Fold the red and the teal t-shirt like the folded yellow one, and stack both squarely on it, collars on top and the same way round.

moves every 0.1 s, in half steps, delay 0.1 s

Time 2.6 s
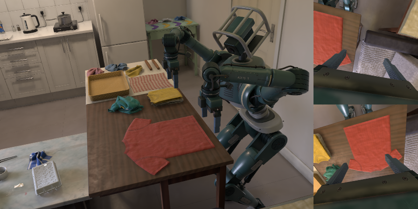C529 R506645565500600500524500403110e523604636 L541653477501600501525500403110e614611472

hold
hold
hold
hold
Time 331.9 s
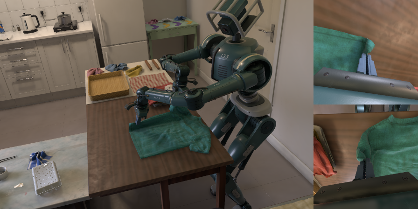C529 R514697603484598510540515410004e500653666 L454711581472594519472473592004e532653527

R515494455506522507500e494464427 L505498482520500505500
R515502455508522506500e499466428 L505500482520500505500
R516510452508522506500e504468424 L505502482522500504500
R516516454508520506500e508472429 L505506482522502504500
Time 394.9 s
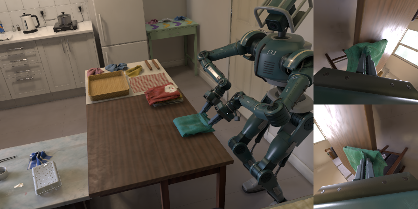C529 R547713600433566467565574517005e565660689 L555713569425566497435425484004e614660499

hold
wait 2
R501500502500502500504 L500500500500500500504
hold
R502500499501500502506 L501500502500500500506
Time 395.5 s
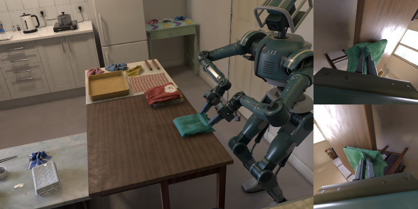C529 R547713600433567467565574516007e565660688 L555713569425566497435425484007e614660499

R502500499
R502500501500500500505 L502500501500500500505
R502498501
R504498501498500501503 L504498501500500500503
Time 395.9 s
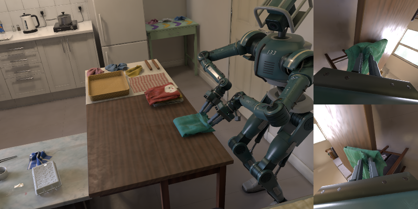C529 R547713600433566467565574516018e565660688 L555713569425566497435425484018e614660499

R509496504499500504500e499498498 L509496502501498502500
R516496506498500507500 L516496504500498506500
R522494506498500509500 L522496506498500507500
R529496507498500509509 L529496509498502507509
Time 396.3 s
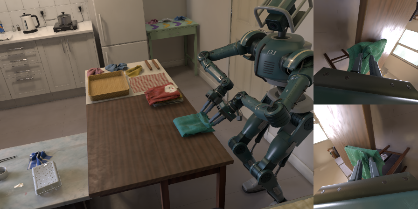C529 R550712601430563466562577516021e565661689 L558712570423563497438423484021e614662500

R531496506498500509500 L531496508498500509500
R533500508498500509510 L533500508497500511510
R536500509497500511500 L536500509497500511500
R537500506497502511510 L536500511497500511510
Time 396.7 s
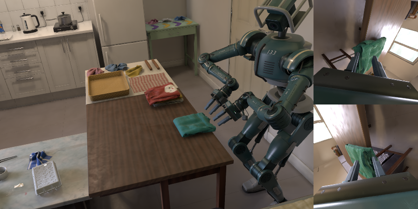C529 R557712602426557465556582514040e567665688 L565712572418557496444419486039e616666501

R535500507497502511500e505522486 L536500509497500511500
R533502506497500511512e505520486 L531502508497500511513
R529504507496498509500e506518490 L529504509499500511500e499516511
R526506505498498509513 L527508509498502509514
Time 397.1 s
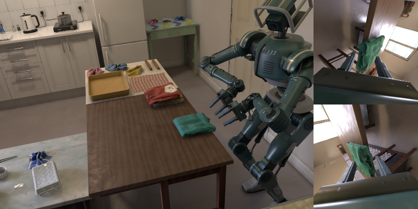C529 R565712604421550464550586512060e568670685 L573712574414551495450414487061e616670503

R524510504498500509500 L522510506498502509500
R521512502498500509510 L520512505498500509509
R518512503498500507500 L518512505498500509500
R518512503498498507507 L516512506498502507507
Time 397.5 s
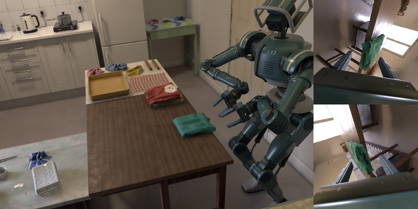C529 R569714605419545463544589511079e570674683 L577714575411545495456411489079e617674505

R515512502497498505500 L514512505499502504500
R511510501497500505500e514518505 L511510503499500504500
R504506501e512514505 L506506500
hold
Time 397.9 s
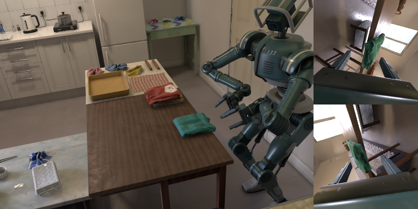C529 R572716605417541462541591510086e572678684 L579716576409542495459409490086e618676506

R500500500
hold
R500500500500500500503 L498500501500500500503
R493504498 L493504498
R484510496502500499505 L484508496500500500505
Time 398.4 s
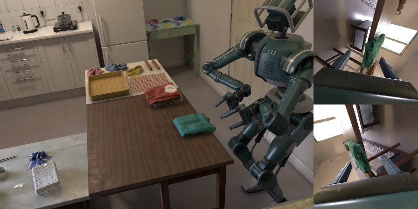C529 R572716605417541462541591510089e572678684 L579716576409542495459409490089e618676506

R478512496 L478512496
R476514494500498500506 L476514494500500500506
R471514491500498500500 L471512493
R466512491 L469510492
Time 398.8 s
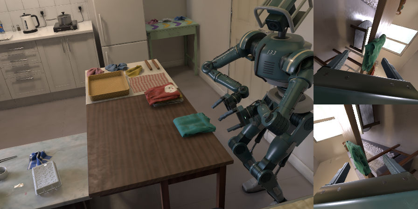C529 R567719604418542461541591510100e571676685 L574719575409542495459409490100e618675505

R464506491 L464508491e492484494
R462504492 L462504490e490482494
R460504490 L461502492e490484494
R460502490 L460502490e493486496
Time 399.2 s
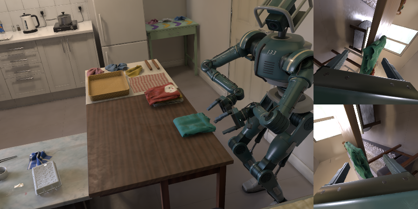C529 R559721602418542461541591511100e570674685 L567720573409542495459409490100e616672505

R462502490 L462502490e495486495
R464502491500500500503 L464502491500502500503e496488495
R467500492 L466500491e495488497
R471500491 L469500492500500500500e493490498
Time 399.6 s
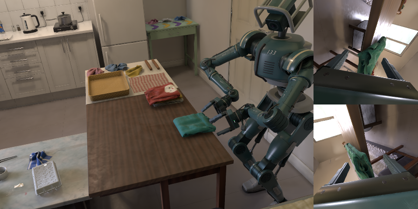C529 R551721600418542462541591511103e568671685 L559721571409542495459409490103e615670504

R475500492 L475500492e494492500
R480500495 L480500495
R487500497 L489498497
R496500499
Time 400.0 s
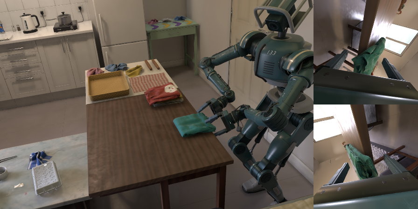C529 R546721598418542462541591511103e568670685 L553721569409542495459409490103e614668504

L500500500
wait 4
R502502499
hold
hold
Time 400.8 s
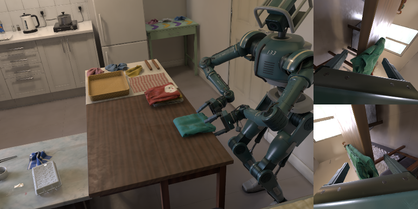C529 R546721598418542461541591511103e568670685 L553721569409542495459409490103e614668504

hold
R502494501500500500491 L502496501500500500491
R505488503500500500482 L505490503500500500482
R505486503 L507486502
R502486501500500500484e496488499 L504488501500500500487
